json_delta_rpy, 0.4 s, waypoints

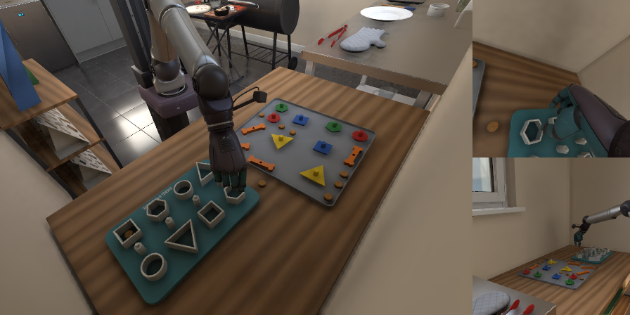R 713 -154 116, 0 0 -100, 90 -44 0, 18, tips 15 24 125, 15 71 125, 7 43 74, -10 40 66, -22 39 59. Base. Camera 1000 -356 564, -56 41 -72, 64 77 -7

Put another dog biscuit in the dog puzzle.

{"arm": {"position": {"x": -0.3, "y": 11.2, "z": -0.8}, "grip": 0.20, "thumb": {"thumb_x": 0.2, "thumb_y": 0.0, "thumb_z": 0.1}, "index": {"index_x": -0.5, "index_y": 0.4, "index_z": 0.7}, "middle": {"middle_x": 0.0, "middle_y": 0.0, "middle_z": 0.1}, "ring": {"ring_x": 0.0, "ring_y": 0.0, "ring_z": -0.7}, "little": {"little_x": 0.4, "little_y": -0.1, "little_z": -0.7}}, "base": {"forward": -0.1, "left": -0.1, "turn_left": 0.0}}
